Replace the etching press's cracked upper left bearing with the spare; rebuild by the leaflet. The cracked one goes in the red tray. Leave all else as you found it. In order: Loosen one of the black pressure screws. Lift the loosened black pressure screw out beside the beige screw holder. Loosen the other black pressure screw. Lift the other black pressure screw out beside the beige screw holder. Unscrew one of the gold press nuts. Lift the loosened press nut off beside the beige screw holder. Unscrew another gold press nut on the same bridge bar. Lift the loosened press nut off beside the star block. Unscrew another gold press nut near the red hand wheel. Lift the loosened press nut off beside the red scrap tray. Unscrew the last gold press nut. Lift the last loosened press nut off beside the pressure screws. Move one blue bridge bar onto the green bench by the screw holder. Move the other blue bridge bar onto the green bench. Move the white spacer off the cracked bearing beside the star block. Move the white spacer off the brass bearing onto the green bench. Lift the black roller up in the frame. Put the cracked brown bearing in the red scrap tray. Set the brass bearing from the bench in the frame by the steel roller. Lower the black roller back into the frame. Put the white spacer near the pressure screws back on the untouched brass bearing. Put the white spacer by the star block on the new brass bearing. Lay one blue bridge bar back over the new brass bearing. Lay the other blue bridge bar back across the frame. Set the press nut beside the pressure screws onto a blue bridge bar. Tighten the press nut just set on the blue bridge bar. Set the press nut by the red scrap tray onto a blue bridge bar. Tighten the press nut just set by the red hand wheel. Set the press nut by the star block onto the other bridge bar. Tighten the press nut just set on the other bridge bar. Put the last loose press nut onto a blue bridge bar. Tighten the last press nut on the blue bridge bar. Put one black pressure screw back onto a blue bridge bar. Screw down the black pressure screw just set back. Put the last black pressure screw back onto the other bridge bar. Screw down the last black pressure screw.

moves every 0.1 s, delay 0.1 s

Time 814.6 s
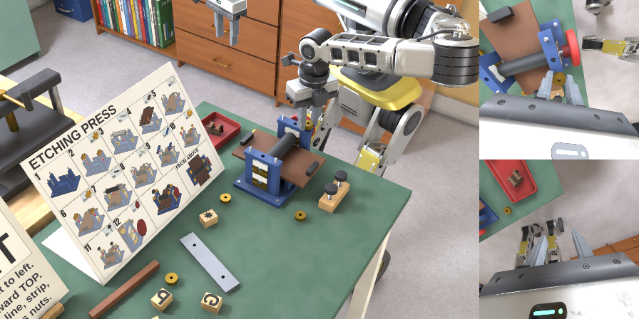C543 R491682569500600500434500575048e476628640 L541700498500600500597500525024e597628456

L500502499500558500500
L500502499500558500500
L500502500500558500500e500505499
L500502500500558500500
L500502500500558500500
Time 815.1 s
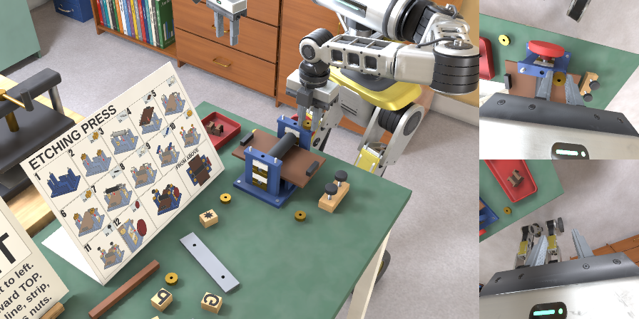C543 R491682569500600500434500575048e476628640 L541700498500600500560500420024e597631455

L500502500500559500500
L500502500500559500500e500504499
L500502500500558500500
L500502500500558500500
L500502500500558500500
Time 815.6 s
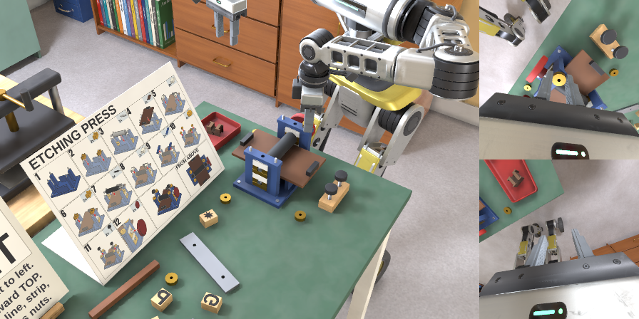C543 R490682569500600500434500575048e476628640 L541700498500600500467500406024e597634454

L500502500500558500500e500504499
L500502501500559500500
L500502501500559500500
L500502501500558500500e498504500
L500502501500558500500
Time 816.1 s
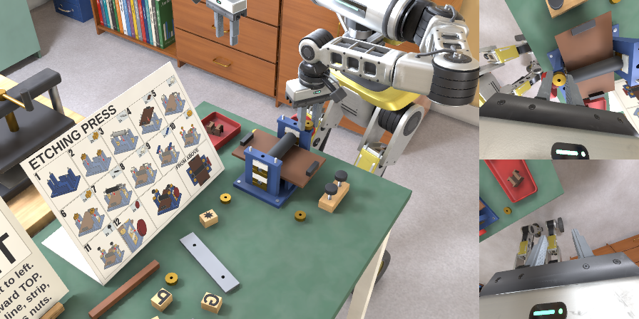C543 R490682569500600500434500575048e476628640 L541700498500600500401500485024e597637454

L500502501500559500500
L500502501500559500500e500504499
L501502501501558500500
L501502501500558500500
L501502501500558500500e501503499
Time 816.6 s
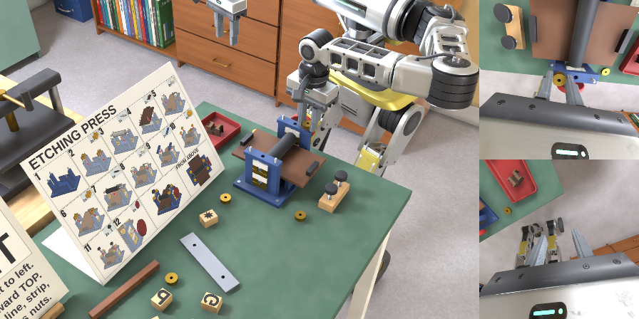C543 R490682569500600500434500575048e476628640 L540700498500600500440500580024e597639453

L501502500500559500500
L501502500500559499500
L501502500500554499500
L501502500500534499500
L501502500500513500500
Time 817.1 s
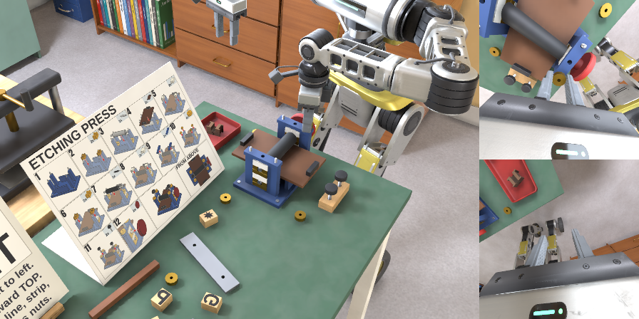C543 R490682569500600500434500575048e476628640 L540700498500600500537500593024e597641453

hold
hold
L501501500500475499510e499495501
L501500500500450499508
L500500500500441500500
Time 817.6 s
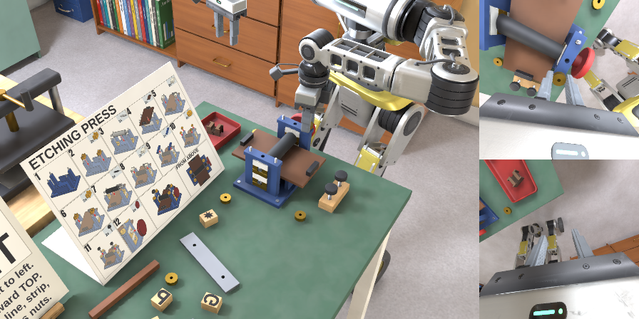C543 R490682569500600500434500575048e476628640 L541700498500600500517500599034e597639453

L500500500500441500500
L500500500500441500500e500494501
L500500500500440500500
L500499500500440500500
L500500500500440500500
